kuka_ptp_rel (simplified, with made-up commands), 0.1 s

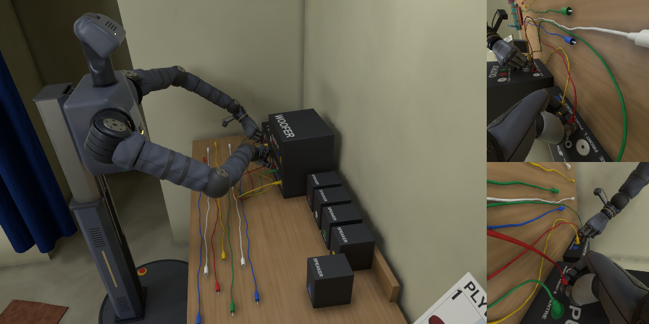R joints 57 7 -87 73 33 -28 -26, 592 143 67, 69 7 -72, -9 100 0, 0, tips 16 39 124, 16 60 126, 7 45 63, -10 43 56, -22 41 51. L joints 71 58 -111 62 -11 33 11, 616 419 43, 73 6 -68, 10 97 20, 0, tips 17 -37 124, 16 -58 126, 7 -45 63, -10 -43 56, -22 -42 51. Torso joints 725. Base. Camera 336 -1157 915, 9 84 -53, 99 -16 -7

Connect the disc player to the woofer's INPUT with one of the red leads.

R: PTP_REL {A1 0.00, A2 -0.03, A3 0.06, A4 0.16, A5 -0.11, A6 -0.20, A7 0.10}
R: SET_thumb({thumb_x -0.3, thumb_y -13.2, thumb_z 5.0})
R: SET_index({index_x -2.0, index_y 15.9, index_z 5.0})
L: PTP_REL {A1 -0.03, A2 -0.01, A3 0.02, A4 -0.05, A5 0.03, A6 0.04, A7 -0.03}
L: SET_thumb({thumb_x -0.1, thumb_y 13.1, thumb_z 5.1})
L: SET_index({index_x -3.0, index_y -15.0, index_z 5.0})
